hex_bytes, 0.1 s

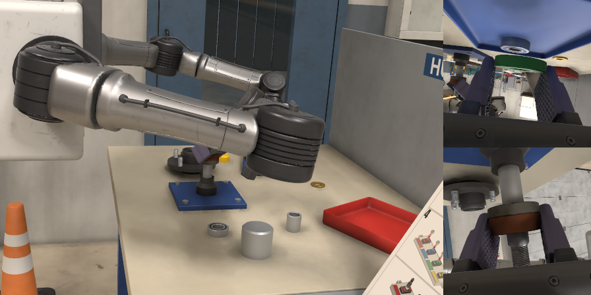R -9 362 1221, -56 67 49, -66 0 -75, 44. L 157 404 1525, -4 67 -74, 100 0 -5, 44. Base. Camera 471, 2 28 96, 100 -6 0

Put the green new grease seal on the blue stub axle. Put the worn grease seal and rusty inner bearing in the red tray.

765802777800800800A1D71D7CF7CA800800800A41800800800
